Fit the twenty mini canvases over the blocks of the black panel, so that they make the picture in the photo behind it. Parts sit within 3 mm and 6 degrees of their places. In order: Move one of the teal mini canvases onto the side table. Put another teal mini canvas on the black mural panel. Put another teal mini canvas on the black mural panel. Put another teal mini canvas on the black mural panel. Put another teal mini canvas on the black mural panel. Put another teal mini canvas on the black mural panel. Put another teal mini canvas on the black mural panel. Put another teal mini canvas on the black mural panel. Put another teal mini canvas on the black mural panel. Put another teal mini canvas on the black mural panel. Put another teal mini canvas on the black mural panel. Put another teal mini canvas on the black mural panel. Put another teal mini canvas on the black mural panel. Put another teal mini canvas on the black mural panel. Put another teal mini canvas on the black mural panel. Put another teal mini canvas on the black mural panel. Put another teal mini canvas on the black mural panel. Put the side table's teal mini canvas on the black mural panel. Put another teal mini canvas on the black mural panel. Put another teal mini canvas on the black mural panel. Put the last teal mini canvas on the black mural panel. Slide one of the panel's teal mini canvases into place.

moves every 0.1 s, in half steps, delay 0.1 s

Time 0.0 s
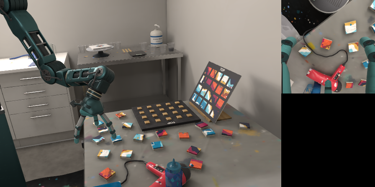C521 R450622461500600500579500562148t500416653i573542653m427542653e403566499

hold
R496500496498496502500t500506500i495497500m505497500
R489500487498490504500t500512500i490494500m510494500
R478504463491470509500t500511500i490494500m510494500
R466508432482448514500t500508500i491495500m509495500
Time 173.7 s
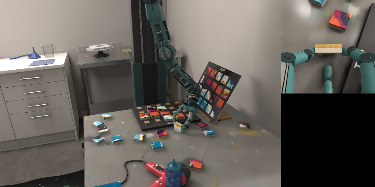C521 R551666543453581464479530593051t500464652i532519653m476514651e538573597

R509502508514500482500i490497498
R505502505510500488500i490497498
Ri490497498
Ri490497498
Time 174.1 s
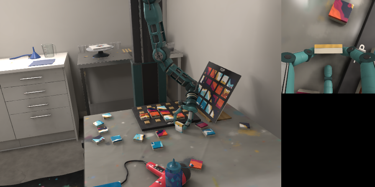C521 R553667545462588471482524595051t500464652i532519653m476514651e530575600

Ri490497498
R500500498i490497498
R501500494i490497498
R503500486i490497498
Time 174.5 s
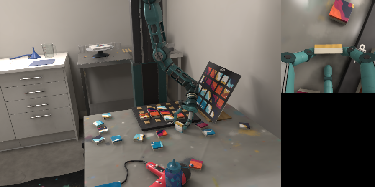C521 R553667545462588471482524595051t500464652i533519653m476514651e529575600

R504500480i490497498
R505500474i490497498
R507500473i490497498
R507500475i490497498
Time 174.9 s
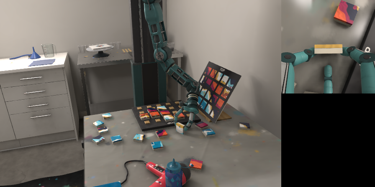C521 R554667541462588471482524595051t500464652i533519653m476514651e531574598

R506500481i490497498
R502500488i490497498
Ri490497498
R500500498i489497498
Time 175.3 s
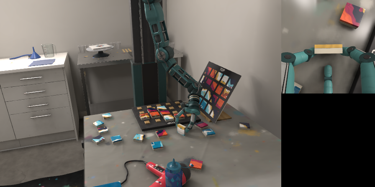C521 R555667537462588471482524595051t500464652i533519653m476514651e534574595

Ri489497498
Ri489497498
Rt500505499i492498498
Rt500502500i497499500
R500498500t500499500i501500500
R500496500t500499500i501501500m499501500
Rt500498500i501501500m498501500
R500496500t500498500i502501500m497502500
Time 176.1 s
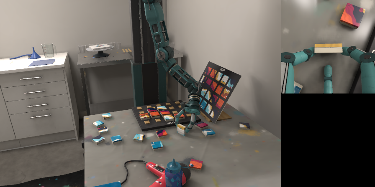C521 R555666537462588471482524595053t500462653i534520653m476514651e534574596

R500494500t500495500i505503500m493504501
R498494500505500493500t500490499i509505499m486508501
R498492500511500484500t500487499i510506499m483510501
R496490499516500479500t500492500
